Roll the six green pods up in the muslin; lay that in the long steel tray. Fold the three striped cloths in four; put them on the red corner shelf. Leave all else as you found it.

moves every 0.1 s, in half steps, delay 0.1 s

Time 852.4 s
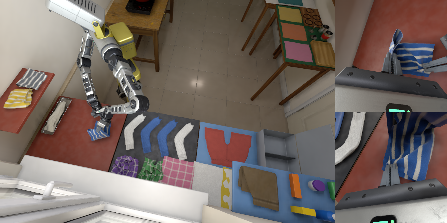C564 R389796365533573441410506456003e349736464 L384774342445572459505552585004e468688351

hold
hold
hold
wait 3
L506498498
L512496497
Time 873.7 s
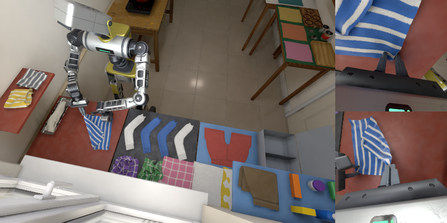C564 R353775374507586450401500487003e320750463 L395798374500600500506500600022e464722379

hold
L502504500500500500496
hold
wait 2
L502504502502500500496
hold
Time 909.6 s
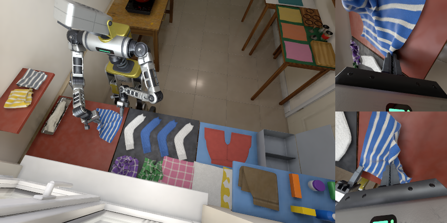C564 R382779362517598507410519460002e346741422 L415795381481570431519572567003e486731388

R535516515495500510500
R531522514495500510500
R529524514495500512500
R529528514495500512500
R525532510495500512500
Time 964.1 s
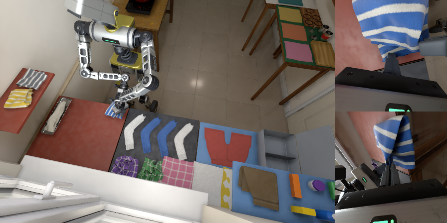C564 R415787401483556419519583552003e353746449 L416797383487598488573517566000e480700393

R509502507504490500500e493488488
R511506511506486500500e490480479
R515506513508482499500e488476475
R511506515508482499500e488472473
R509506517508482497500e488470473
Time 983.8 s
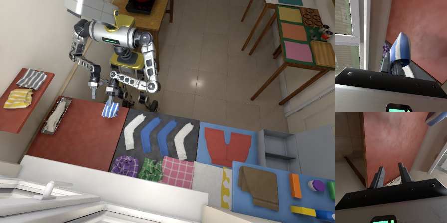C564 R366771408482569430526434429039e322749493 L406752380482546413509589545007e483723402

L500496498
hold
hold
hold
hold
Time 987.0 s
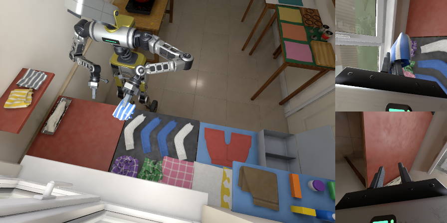C564 R366771408482569430526434429039e322749493 L446701353459546421522589540007e533687424

L558462492500508500500
L558462492502510500500
L558462492500508500500
L558462492500508500500
L558462492500508500500
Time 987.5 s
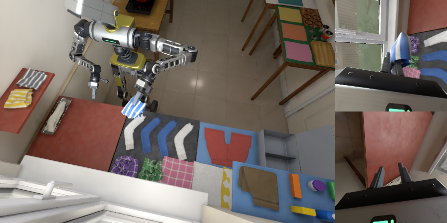C564 R366771408482569430526434429039e322749493 L462690351452546425525589539007e540685437

L558462492500508498500
L558462492502508498500
L558464492502510500500
L558462492500510500500
L558462492500508500500
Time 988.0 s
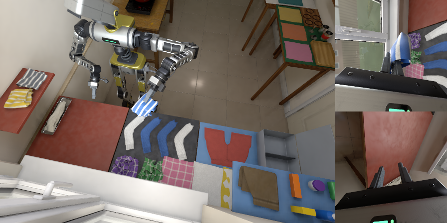C564 R366771408482569430526434429039e322749493 L479680349446547430528588537007e542685443

L554464492500506500500
L544472493500506500500
L530480494
L514490497500502498500
hold
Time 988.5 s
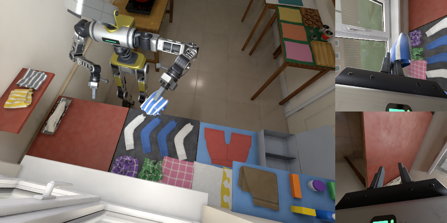C564 R366771408482569430526434429039e322749493 L490672347442547433530588536007e542684442

L500500500500500500500
hold
hold
hold
hold
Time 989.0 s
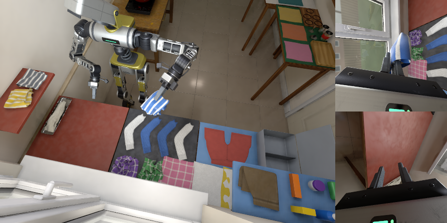C564 R366771408482569430526434429039e322749493 L491671347442547433531588535007e542684442

B505500500
B517500500
B533500500
B544500500
B545500500
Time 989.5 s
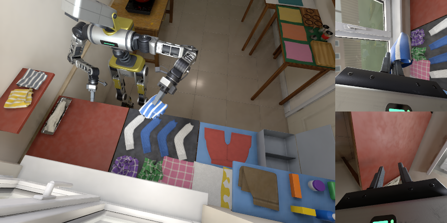C564 R363771399482569430526434429039e320749486 L488671338443547433531588535007e540684435

B537500500
B522500500
B507500498
B499500492
B498500483
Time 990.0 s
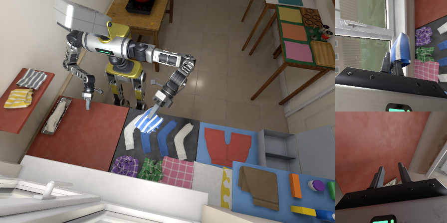C564 R359771386482569430525435429039e316749470 L484672324442547433531588535007e536684418

B499500474
R498500500 L496502496 B500500466
B500500458
L498500500 B500500450
B500500442
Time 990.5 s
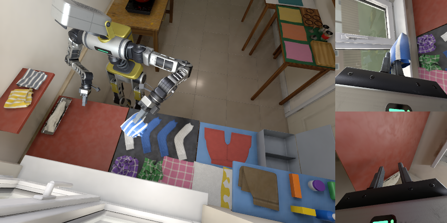C564 R349771394473569433516434426039e317749482 L465672317434547441535588531007e529684406

L498500500 B500500436
B500500432
B500500428
R498500502 B500500424
B500500422
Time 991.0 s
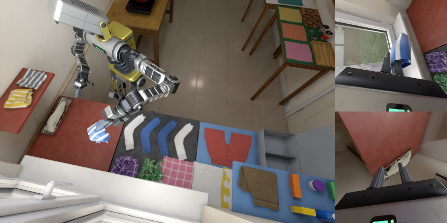C564 R332771414457569442497434425039e323748506 L423672309421547460542588521007e510684379

B500500421
B500500421
B500500422
B500500424
B500500427
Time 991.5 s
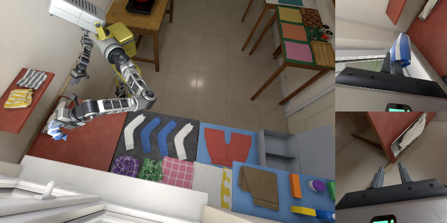C564 R319771442441569458474434429039e338748532 L374672314413547486546588507007e478684355

B500500431
B500500436
R500500498 B500500443
B500500450
B500500457
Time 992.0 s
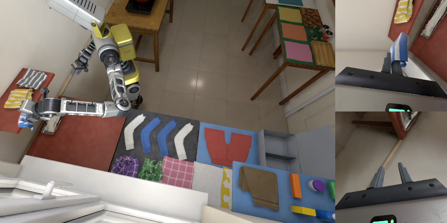C564 R315771466433569473457434438039e356748550 L337672329412547508547588496004e447684343

B500500465
B500500474
L502500498 B500500483
R500500498 L504500498 B500500491
hold
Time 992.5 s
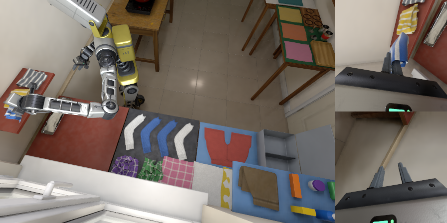C564 R315771477430569481451434443039e366748556 L323672338413547517546588491004e431684340

hold
hold
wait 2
L488500501500496500500
L474502502500492500500
L458504503500488500500
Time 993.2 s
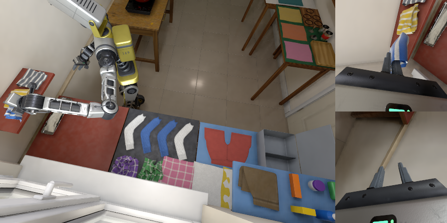C564 R315771477430569481451434443039e367749556 L322672338413547516546588491004e430684340

L450504504500484500500
L448504504500482500500
L448504504500482500500
L448504504500482500500
L448504502500482502500
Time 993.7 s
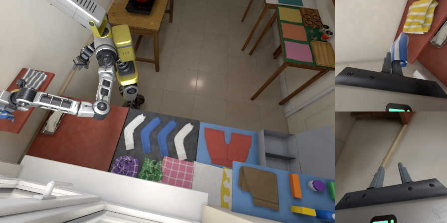C564 R315771477430569481451434443039e367749556 L309673339412547504547588498004e419683339

L448504502500482502500
L448506504500484500500
L448508506500490498500
L450510506
L450512506500498498500
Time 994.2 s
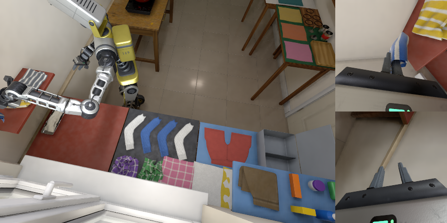C564 R315771477430569481451434443039e367749556 L294674340412547491547588505004e406682340

L450514506e455492511
L450514508500500498500e457492513
Re500496500 L450512508e457496513
L450514508500500498500
L454518505
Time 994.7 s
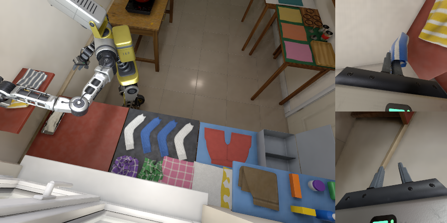C564 R315771477430569481451434443039e366749556 L280678342413549491549587506004e393681343

L466532503
L482542501
L506544498
L524540494
L537534491
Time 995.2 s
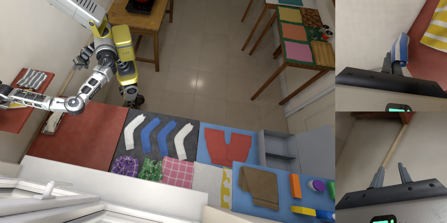C564 R315771477430569481451435443039e367748556 L273687342414550490549587505004e388684344

L541530491
L541532491
L536534493
L528528496
L518520497
